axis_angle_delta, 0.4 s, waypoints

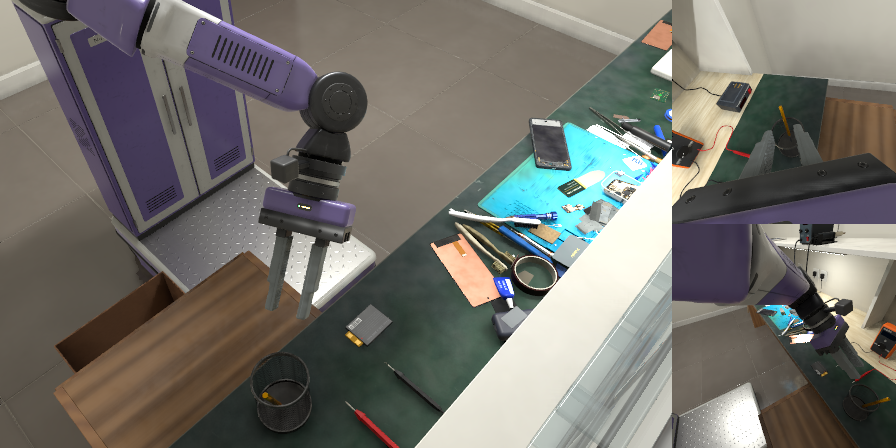R 708 -364 204, 31 -63 -71, -90 -44 0, 31. Camera 1025 -599 809, -46 47 -75, 72 70 0

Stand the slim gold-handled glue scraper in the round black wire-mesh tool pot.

position: -0.2 0.3 0.4; rotation: -0.15 0.70 -0.70 0.2
